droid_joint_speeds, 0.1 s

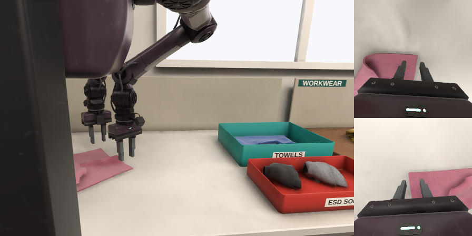R joints 84 22 -123 99 -56 -11 122, 394 -88 874, 0 0 -100, -68 73 0, 36. L joints 82 -1 -126 50 -56 15 0, 566 47 875, 1 1 -100, 53 -85 0, 36. Torso joints 860. Base. Camera -374 -174 1210, 96 -12 -25, -12 -99 2

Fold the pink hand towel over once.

[-0.03, -0.02, 0.00, -0.03, 0.01, -0.01, -0.01, 0.67, -0.03, -0.02, -0.01, -0.04, 0.02, 0.00, -0.01, 0.67, -0.001, 0.000, 0.000, 0.00]
